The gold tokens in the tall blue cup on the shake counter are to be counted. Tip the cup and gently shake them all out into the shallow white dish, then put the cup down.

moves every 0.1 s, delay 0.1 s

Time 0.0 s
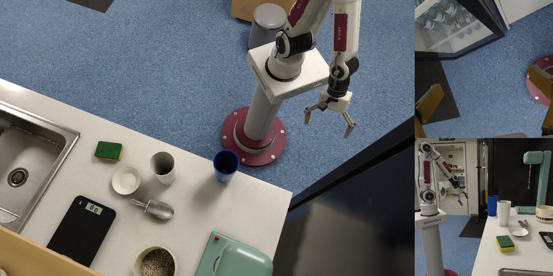C568 R615756365506591460419529552144

hold
R499499500500502499500
R496497499500506497500
R491493499500514494500
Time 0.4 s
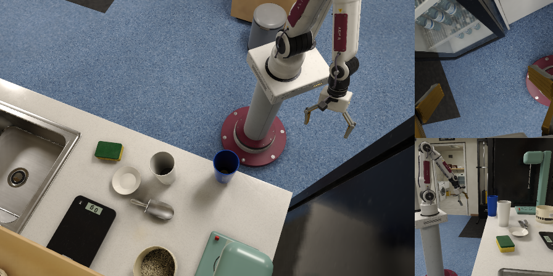C568 R615756365506591460420529552144

R486489498501523491500
R481486499501531487500
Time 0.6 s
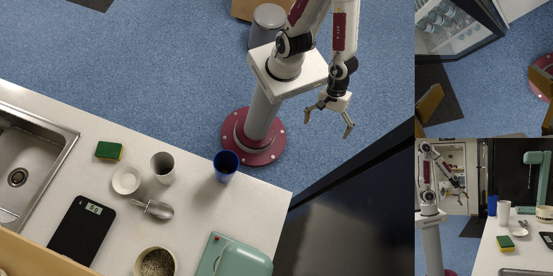C568 R614755365507591459424531557144

R477485499502537484500
R475484500502540483500
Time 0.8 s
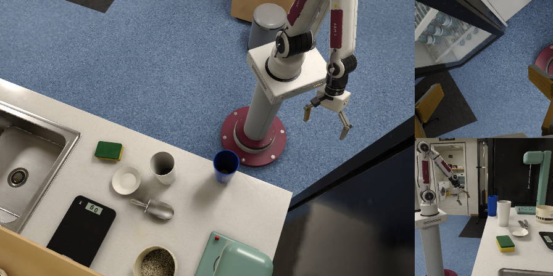C568 R611752364506591459438536570144

R474485500503541482500
R475486501503542482500
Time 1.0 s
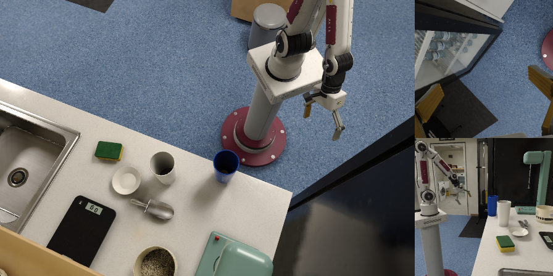C568 R607750364506591458455540580144

R475487501503542481500
R476488502502541481500
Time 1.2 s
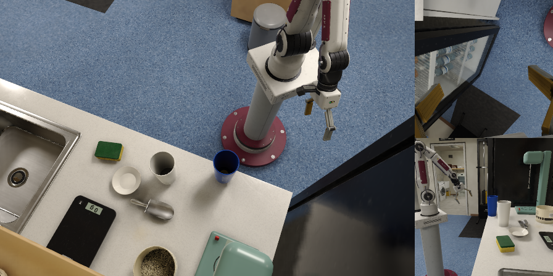C568 R601747365506591458490542590144

R475489502502541481500
R476490503503541481500
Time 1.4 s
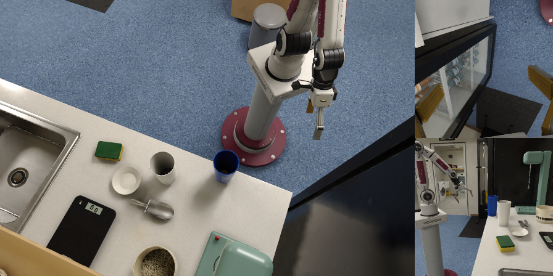C568 R597745365506591458519540590144

R476491502503541480500
R477492502503541479500
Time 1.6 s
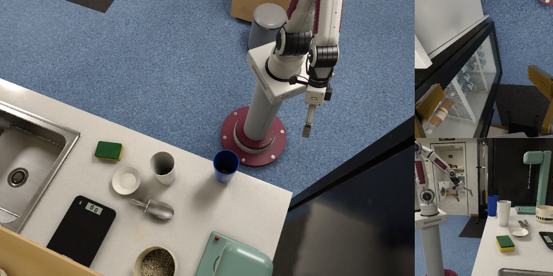C568 R593743366506590458546535582144

R477493502503540479500
R478493501503540479500
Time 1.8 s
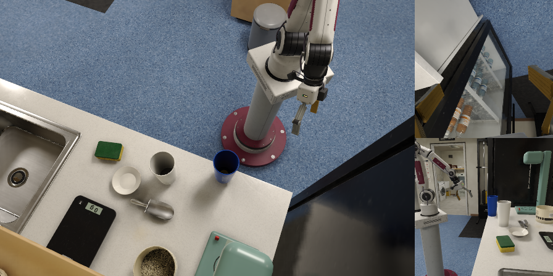C568 R589741366508590457569526567144

R478494501503540479500
R478494500503540479500
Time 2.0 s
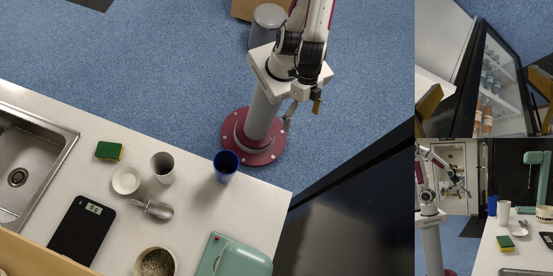C568 R585740366509590457587514548144

R478494499503539478500
R477494497502539477500
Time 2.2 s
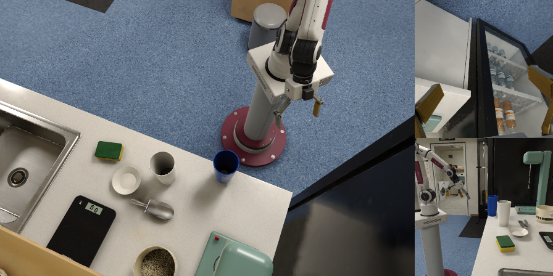C568 R582739367510589456595504530144

R477495496502539477500
R477495496502539477500
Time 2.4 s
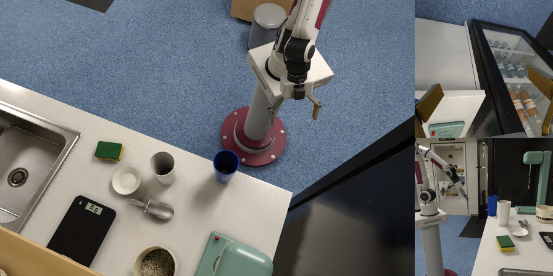C568 R577738366512588454599486500144

R477495495502538476500
R476495494501538475500
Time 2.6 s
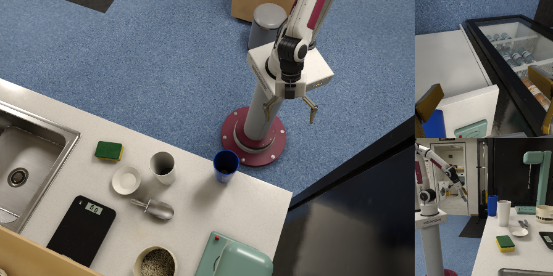C568 R573737365514587452593472476144

R475495492501538475500
R474495491501537474500
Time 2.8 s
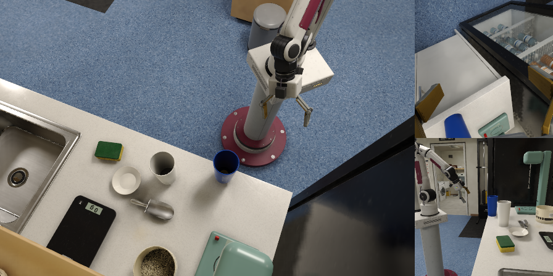C568 R568736365516585449579458455144

R473495490500537474500
R472495489500536473500
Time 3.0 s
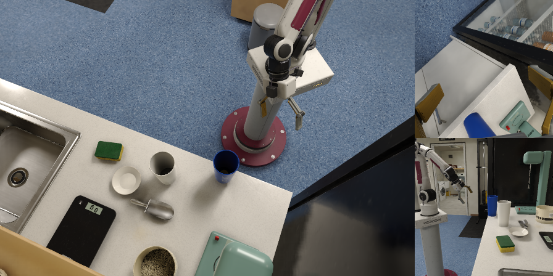C568 R565735364516583446564450442144

R471495488499536472500
R469495486499535471500
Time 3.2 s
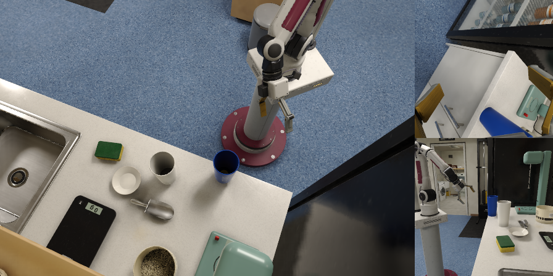C568 R559734361518579441533439428144

R467495486498535471500
R465496485497534471500
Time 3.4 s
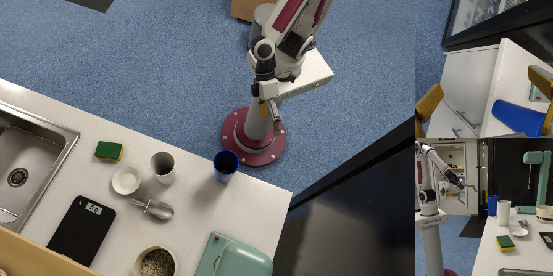C568 R555733360518576438511436424144

R464496485497534470500
R461496484496533469500
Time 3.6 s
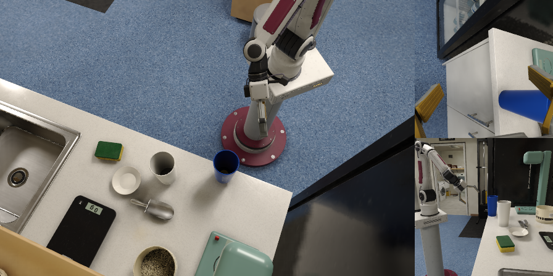C568 R547732356518571432476436427144

R460496484495533469500
R458497484494532468500
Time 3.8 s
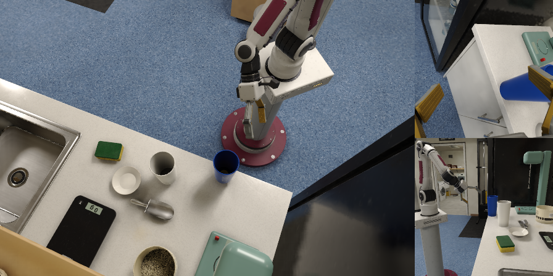C568 R540731354516566427449442436144

R458498484494531468500
R458499484493529468500
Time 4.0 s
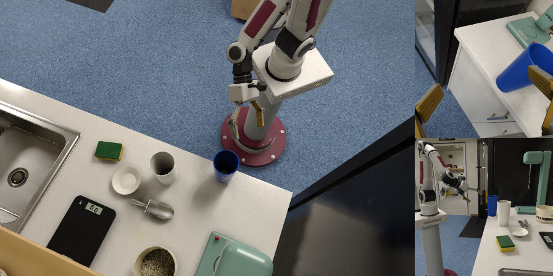C568 R533731351513560421427452451144

R460500485493527470500
R465501487493524473500
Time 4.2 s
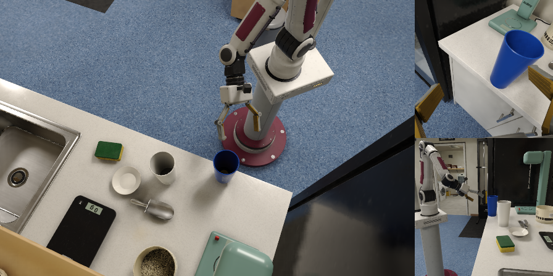C568 R527731349511556418414464464144

R470502490494519478500
R479502493495514484500
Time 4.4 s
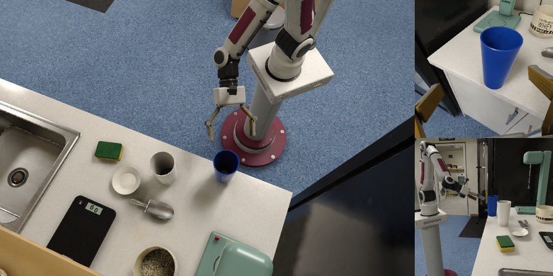C568 R518731346506549413403484484144

R486501495497509490500
R493501497498505494500
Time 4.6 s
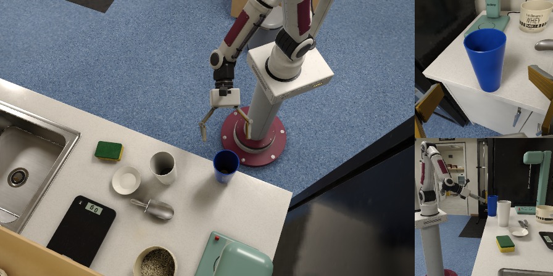C568 R514731344503546411400495494144

hold
hold
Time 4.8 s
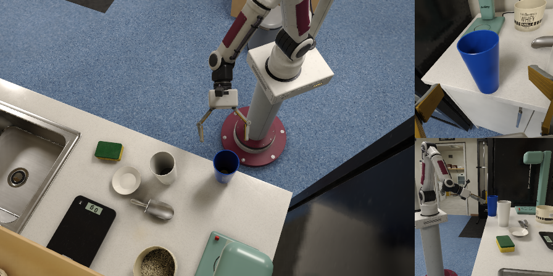C568 R512731344502544410400499497144

R500500500
hold
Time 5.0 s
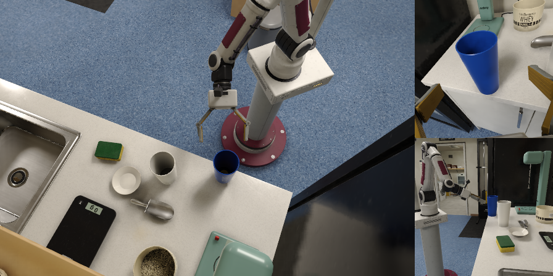C568 R512731343502544410400500498144

hold
R500502496
R501505490
R502511481499500500500
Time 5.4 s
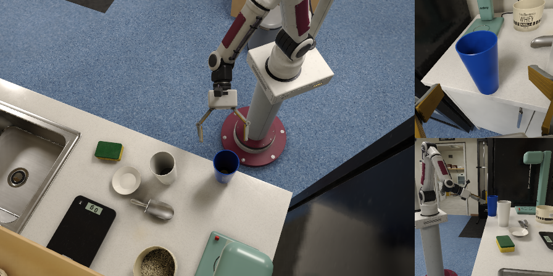C568 R512731343502544410400500498144

R503515472498501500500
R504519466498501500500
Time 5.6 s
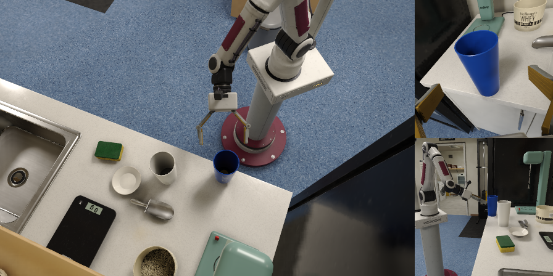C568 R512733341502544410400500498144

R504520464497500500477
R503520467
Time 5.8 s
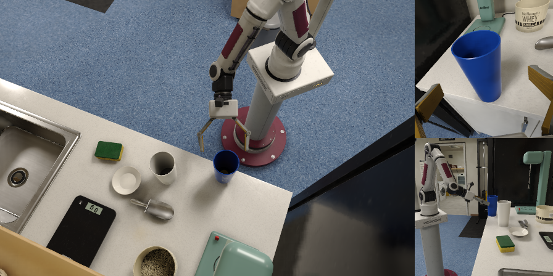C568 R512736334501543409400500499144

R501518470498500500460
R501514476498501500460
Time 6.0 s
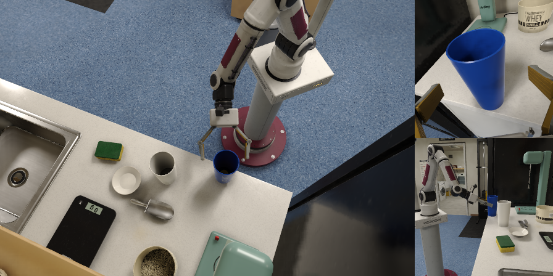C568 R513740328502541409400500498144

R500510483498501500460
R501506491499500500460
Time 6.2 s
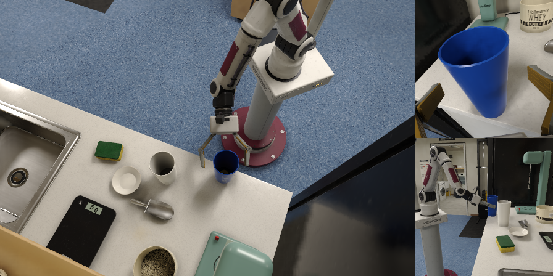C568 R513743323502540408400500498135

R500502496
hold
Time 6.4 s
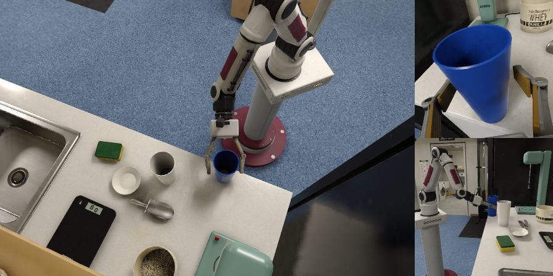C568 R513744321501539408400500499104

R500500500500500500460
R500500500500500500460
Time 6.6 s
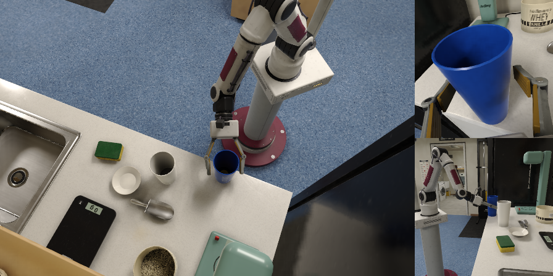C568 R513744321502539408400500498103

R500500500500500500460
R500500500500500500490
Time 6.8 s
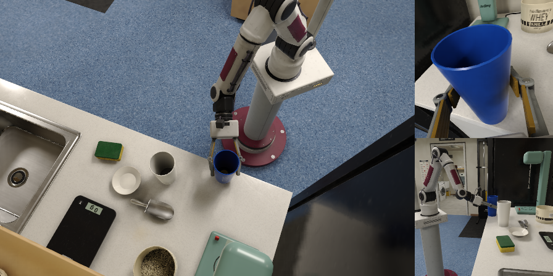C568 R513744321502539408400500498078

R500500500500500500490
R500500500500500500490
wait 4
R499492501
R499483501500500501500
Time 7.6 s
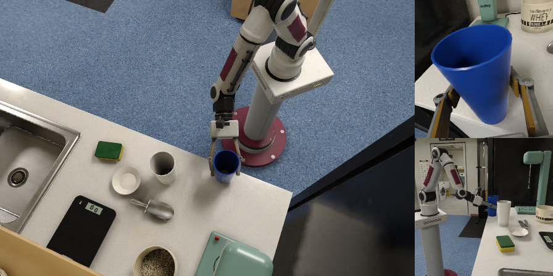C568 R513744321502539408400500498077

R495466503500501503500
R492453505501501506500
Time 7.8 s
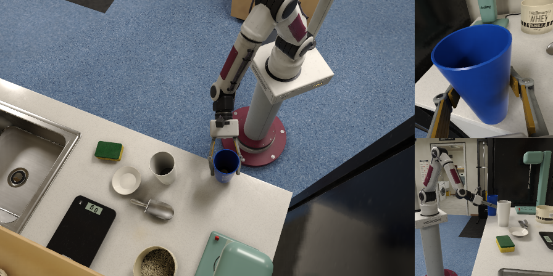C568 R513742321502539408400500498077

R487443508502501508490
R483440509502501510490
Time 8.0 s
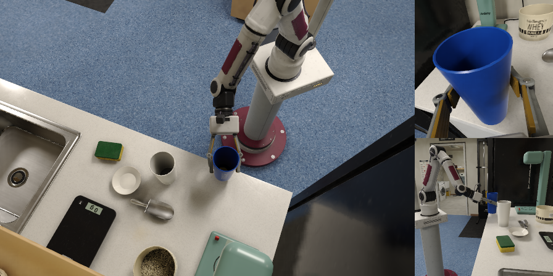C568 R512735322500540408400497499079

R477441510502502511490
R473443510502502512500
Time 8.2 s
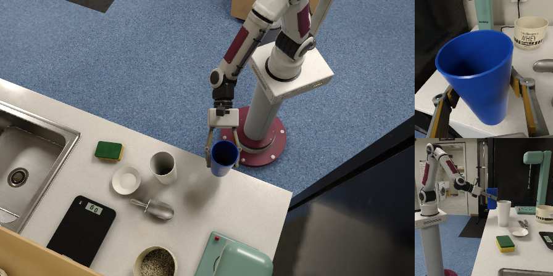C568 R509724323497541409400491499080

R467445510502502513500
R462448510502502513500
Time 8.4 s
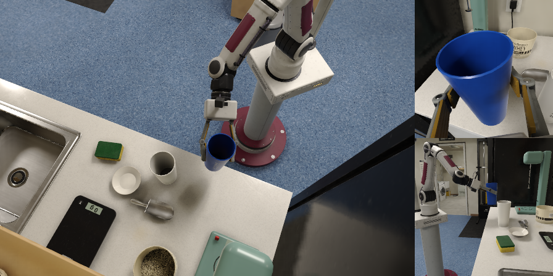C568 R504714325493542410401484500080

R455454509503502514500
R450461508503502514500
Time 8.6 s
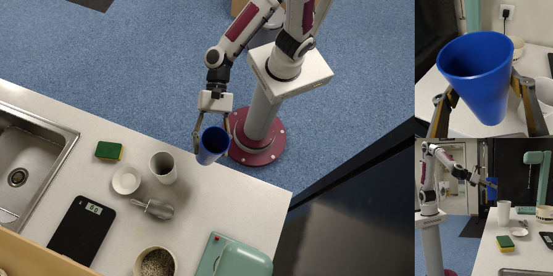C568 R498704327489543410403476501080

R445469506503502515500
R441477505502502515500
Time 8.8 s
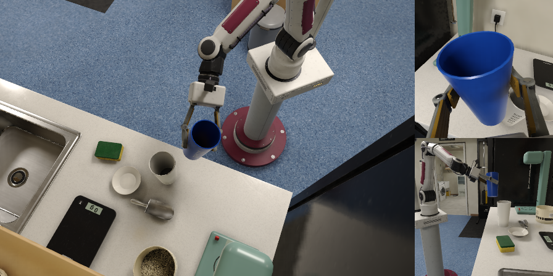C568 R492698328485544411405470501079

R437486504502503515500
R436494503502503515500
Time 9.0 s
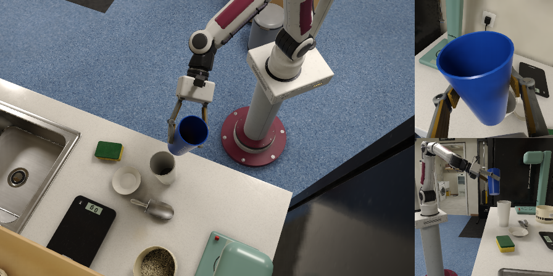C568 R479692330479544413409459501079

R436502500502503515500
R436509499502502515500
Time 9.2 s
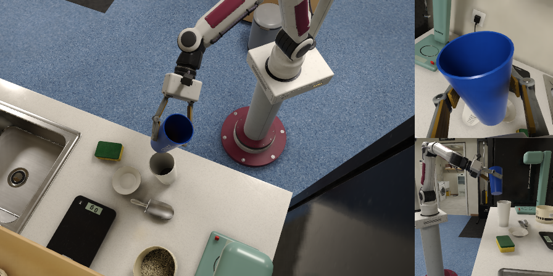C568 R467690331474543414413451501079

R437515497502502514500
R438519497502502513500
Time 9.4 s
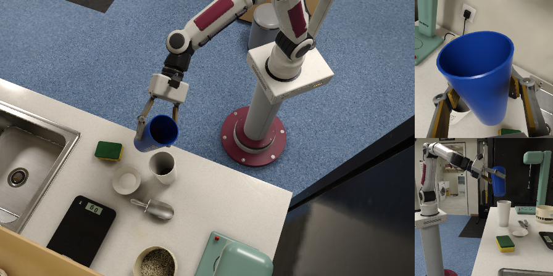C568 R456692331469542415418443501079

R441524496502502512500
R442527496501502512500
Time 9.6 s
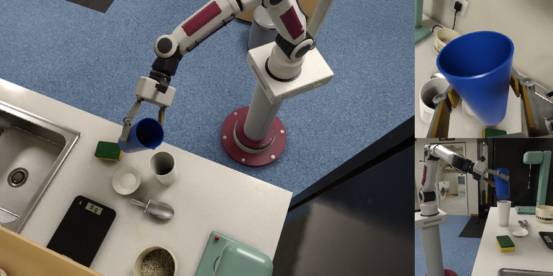C568 R444695330466541416422437501079

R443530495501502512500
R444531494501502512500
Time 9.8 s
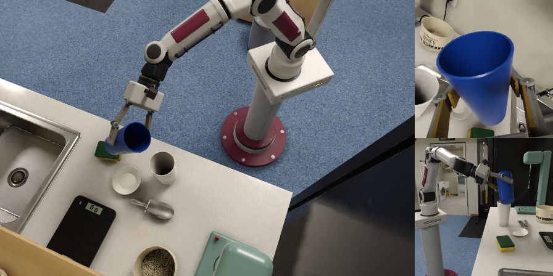C568 R434699330462540417427432501079

R445533494502503511500
R446535494502503511500
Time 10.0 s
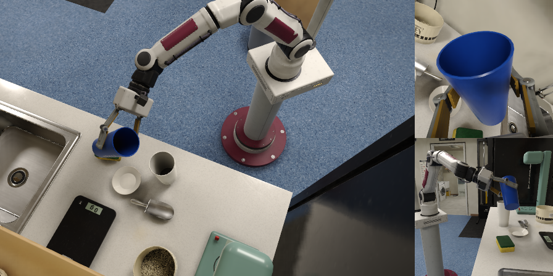C568 R426703329459538417431428500079

R447537493501502511500
R448538493501502511500
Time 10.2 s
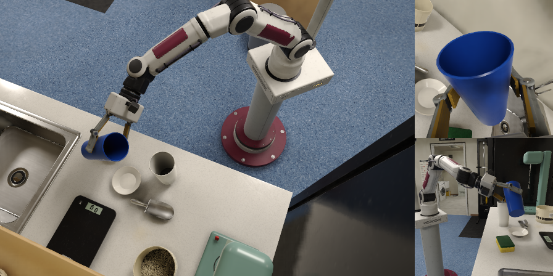C568 R414711328455537419437422500079

R450538493501502510500
R454536493501502509500
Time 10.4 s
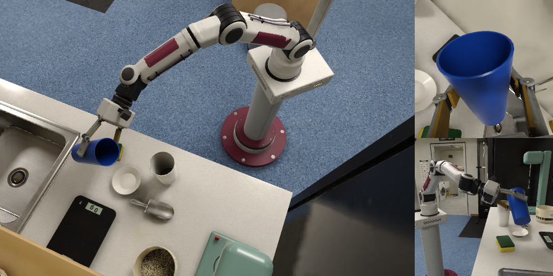C568 R404718327452534419442418499079

R464529494501502508500
R475520496500501506500
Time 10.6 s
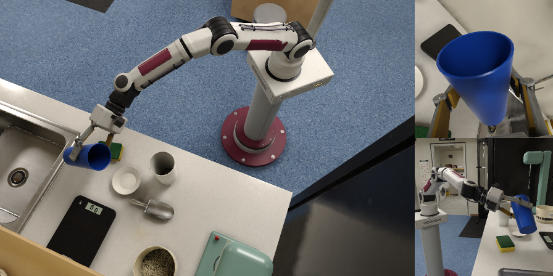C568 R398723326450533420446416499079

R487509497
R495504499
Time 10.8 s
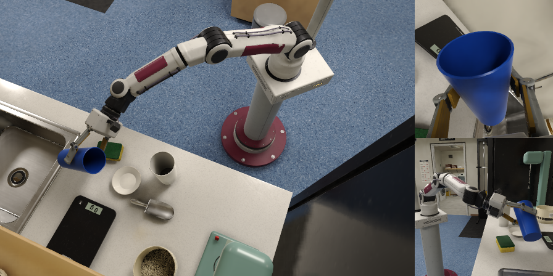C568 R391729325448531421450413499079

hold
hold
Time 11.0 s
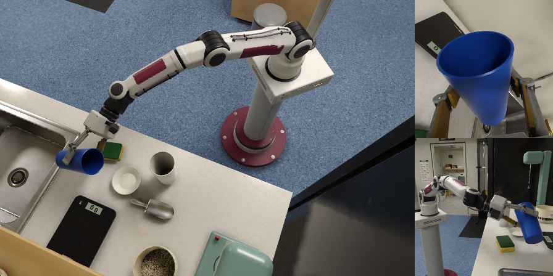C568 R389730325447530421451413499079

hold
R501501498502499503500
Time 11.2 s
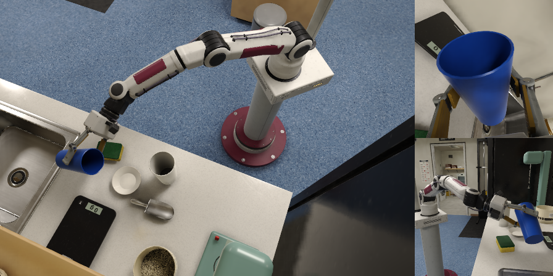C568 R389730325447530421451413499079

R502503496503497506500
R505507493506495511500
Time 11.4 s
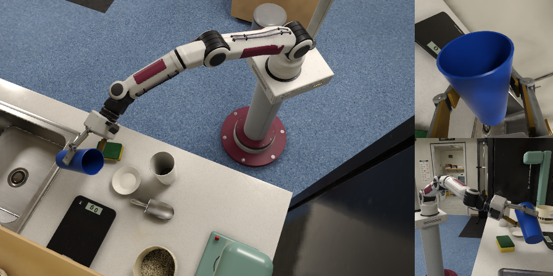C568 R389730325447530421452412499079

R507510491507493515500
R510512490509492519500
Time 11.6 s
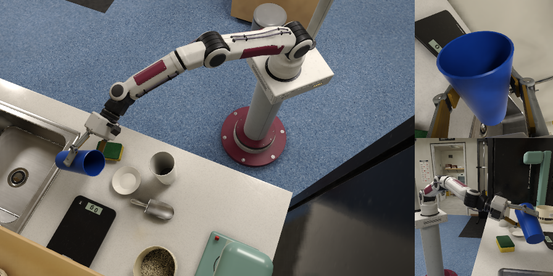C568 R390731324448530420457410495079

R511513490509492520500
R512514490508492520500
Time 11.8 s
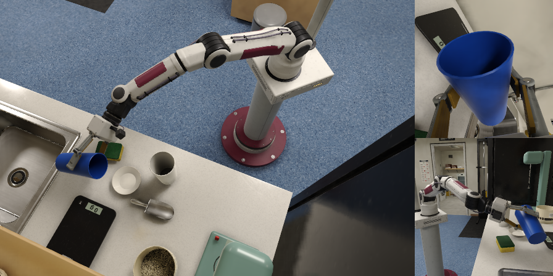C568 R391732322448529419465407490079

R511515490508492520500
R511516490508492520500
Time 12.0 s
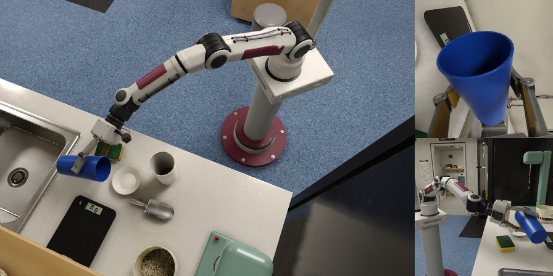C568 R394735320449526418481404481079

R510516491508493520500
R509513494506494517500
